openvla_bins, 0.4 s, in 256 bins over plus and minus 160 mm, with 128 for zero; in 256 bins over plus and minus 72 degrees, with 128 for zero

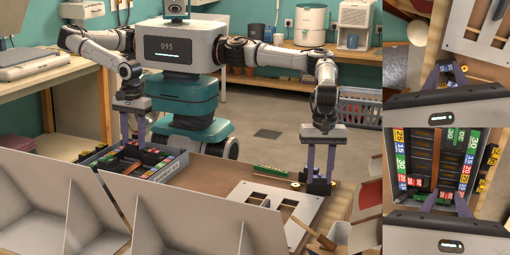R -197 56 1820, 1 94 34, -89 -15 44, 53. L 383 152 1589, 0 94 34, -100 -2 6, 42. Base. Camera 749, -1 -94 -34

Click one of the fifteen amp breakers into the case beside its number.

128 118 124 128 128 128 106 124 117 124 128 128 128 63 128 128 128
